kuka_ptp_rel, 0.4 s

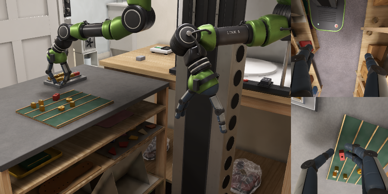R joints 74 -9 92 12 -44 161, 200 -585 80, 0 0 -100, -48 88 0, 25, tips 0 -22 145, 12 21 147, -12 21 147. L joints -35 -32 118 -34 -109 -60, 224 189 139, 0 0 -100, 0 100 0, 126, tips 0 75 145, 12 -74 147, -12 -74 147. Torso joints 838. Base. Camera 955 643 533, -69 -63 -36, -68 74 0

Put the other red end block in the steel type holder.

R: PTP_REL {A1 -5.09, A2 -0.48, A3 -2.77, A4 -2.48, A5 3.71, A6 3.54}
R: GRIP(25.1)
